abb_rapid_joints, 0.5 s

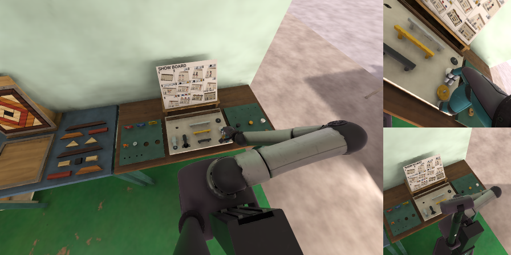R joints 86 75 36 127 -3 -28 -76, 356 -172 912, 1 -2 -100, 100 0 1, 52, tips 15 13 124, 24 80 126, 7 80 126, -10 41 65, -22 40 58. Torso joints 884. Base. Head -12 60. Camera 6 138 1752, 49 -10 -87, -20 -98 0
MoveAbsJ [85.8,74.6,36.5,126.8,-2.6,-28.0,-76.0], vmax, fine, tool0;
g_MoveTo 52.3;
Set_thumb [15.1,13.0,124.4];
Set_index [23.8,80.2,125.6];
Set_middle [6.8,80.4,125.6];
Set_ring [-10.1,41.4,64.5];
Set_little [-21.7,39.6,58.1];
Set_torso [883.6];
Set_base [0.0,0.0,0.0];
Set_head [-11.5,60.1];

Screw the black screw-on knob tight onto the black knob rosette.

MoveAbsJ [87.1,65.0,40.7,118.9,-3.8,-4.9,-77.3], vmax, fine, tool0;
g_MoveTo 51.7;
Set_thumb [15.0,13.4,124.4];
Set_index [23.9,79.9,125.5];
Set_middle [6.7,81.2,125.7];
Set_ring [-10.1,40.4,65.5];
Set_little [-21.6,39.5,59.2];
